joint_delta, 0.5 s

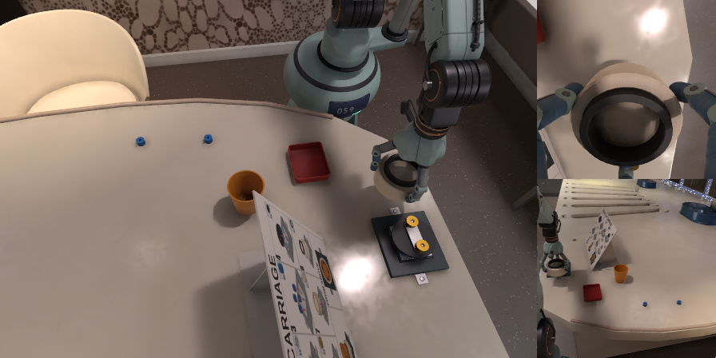R joints 12 19 100 2 55 -63, 474 -95 109, 1 0 -100, 64 77 1, 99, tips 0 -57 147, 50 28 147, -50 28 147. Torso joints 302. Base. Camera 778 -492 723, -51 16 -84, 29 96 1

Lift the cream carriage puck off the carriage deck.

R507492647504366487485t500516499i477487498m523488497 B500500500
